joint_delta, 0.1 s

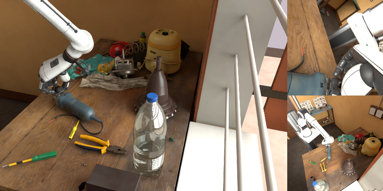R joints -3 42 97 -23 98 130, 483 55 828, -8 29 -95, -97 -23 1, 0, tips 24 53 155, 26 80 157, 10 62 97, -14 57 85, -31 58 76. Torso joints 534. Base. Camera 711 -999 1511, 14 81 -56, 99 -15 3

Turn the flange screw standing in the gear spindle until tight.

R479505493457508464500t500500500i500500500m500498504r500500503l501498506 B500500500
